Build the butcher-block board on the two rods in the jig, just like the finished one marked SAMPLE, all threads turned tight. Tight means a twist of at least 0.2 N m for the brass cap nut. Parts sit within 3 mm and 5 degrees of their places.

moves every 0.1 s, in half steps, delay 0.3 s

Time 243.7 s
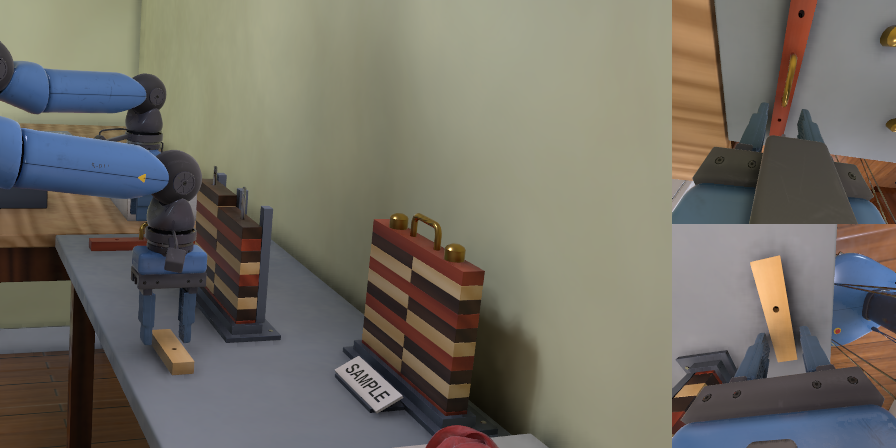C513 R451625588500600499408500461044e384545549 L418613719500600500537500407044e360541665

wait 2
R500498500500500500460
R500498500500500500460
R500500500500500500460
hold
R500500500500500500464
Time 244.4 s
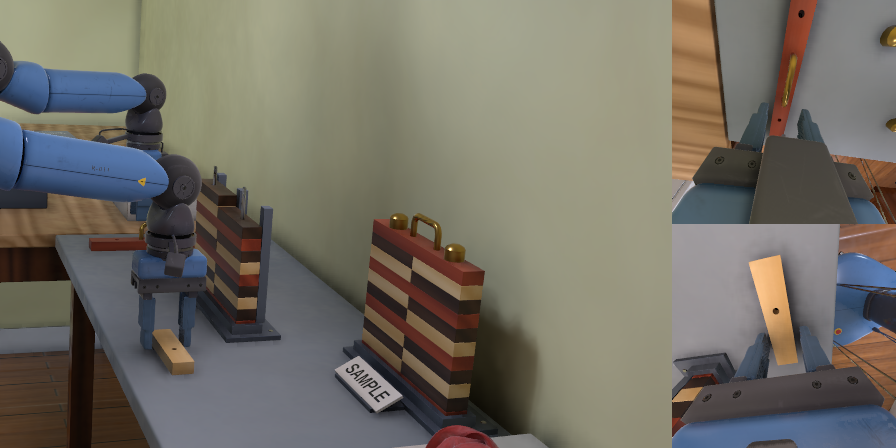C513 R451626588500600500408500461044e384545549 L418613719500600500537500407044e360541665

hold
R499490498
R497476500
R501454504
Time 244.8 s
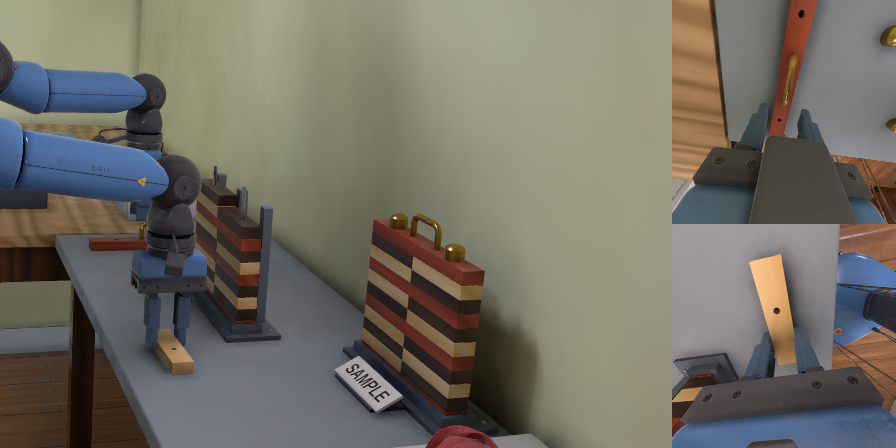C513 R451626588500600500408500461029e384545549 L418613719500600500537500407044e360541665

R503428513502500499500
R508410527
R517400549502502499500
R523396565
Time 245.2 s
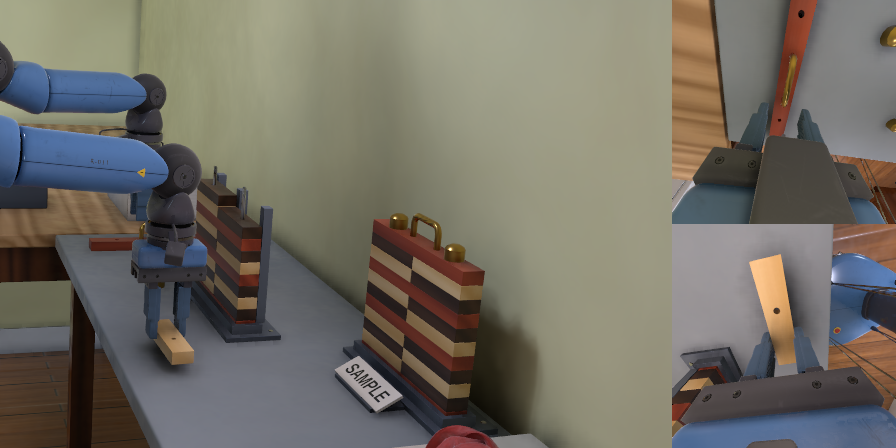C513 R451618588500600500408500461029e383545548 L418613719500600500537500407044e360541665

R525396571502500499500
R527396573504500499500
R527398573504502499500
R534406574
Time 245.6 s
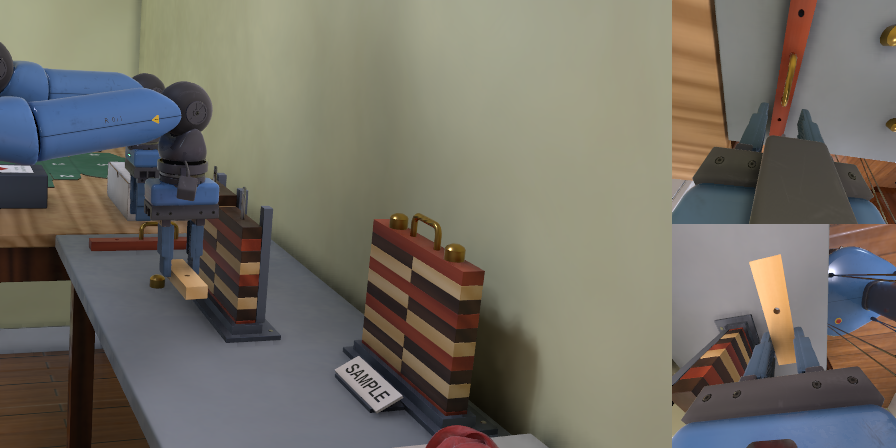C513 R454596600502600501408502462029e390544554 L417612719500600500537500407044e360541665

R546416579503500500500
R555438574503502500500
R557466565503502500500
R549488550
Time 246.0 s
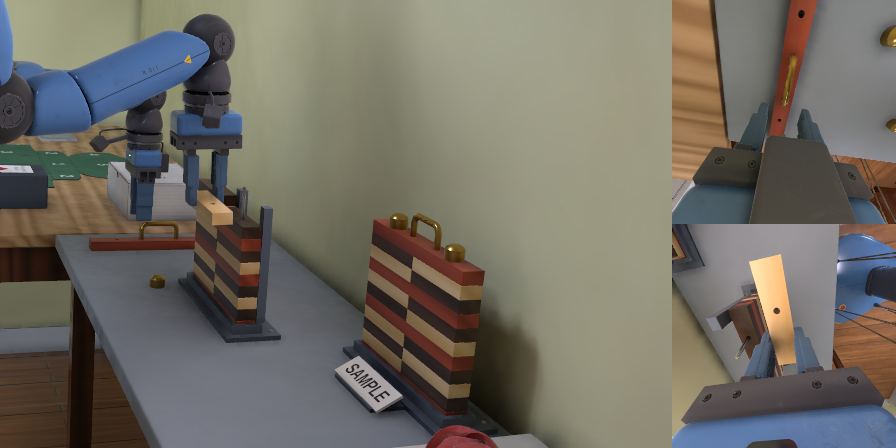C513 R461574617503600503407504462029e404540567 L418612719500600500537500407044e360541665

R532500530
R516504512
R505502503
hold
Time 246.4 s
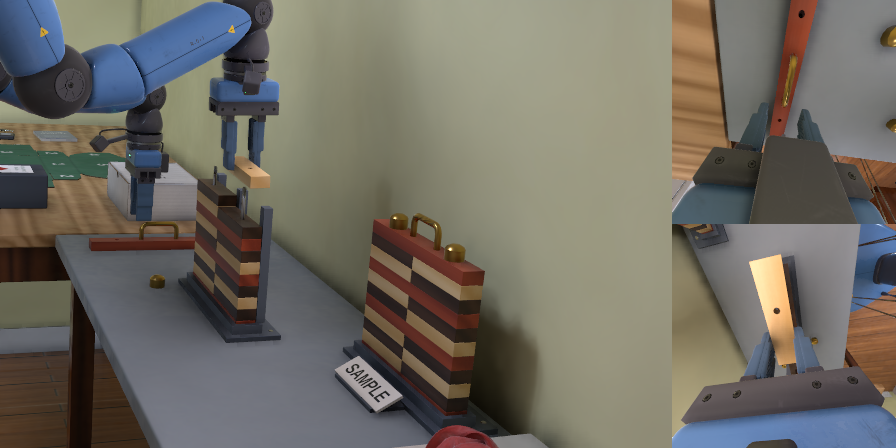C513 R472568630502600504407504463029e414533577 L418613719500600500537500407044e360541665

hold
hold
hold
R495500497
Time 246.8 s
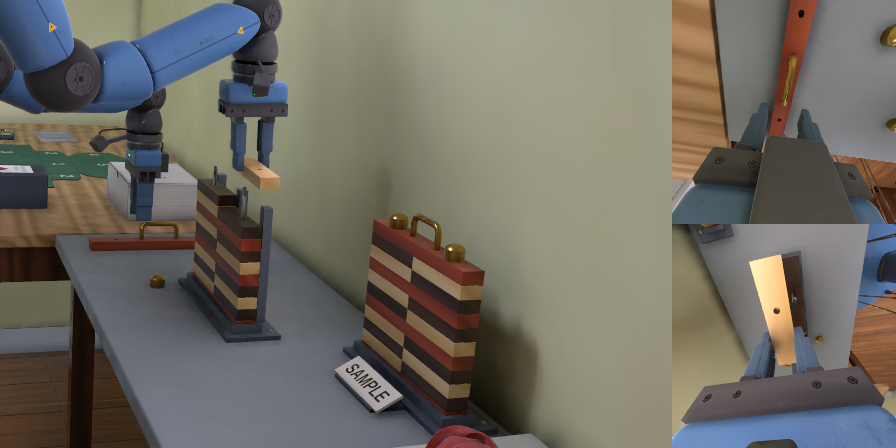C513 R474569631503600505407504463029e415533577 L417612719500600500537500407044e360541665

R486500493
R481500490498502501500
R479502492
R483504493
